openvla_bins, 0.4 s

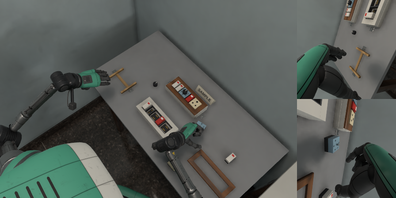R 226 173 1117, 77 44 46, 20 -85 48, 39, tips 15 10 124, 15 84 125, 7 44 74, -10 40 66, -21 39 60. L -243 -64 1166, -6 6 100, -97 23 -7, 96, tips 15 12 123, 21 -106 124, 4 -106 125, -13 -107 122, -28 -104 102. Base. Camera 1169, -5 -47 -88

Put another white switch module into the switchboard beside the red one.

170 147 122 134 152 178 104 128 128 128 128 128 128 128 128 128 128 128 128 128 128 128 128 128 128 128 128 128 255 128 128 128 128 128 128 128 128 128 128 128 128 128 128 128 128 128 128
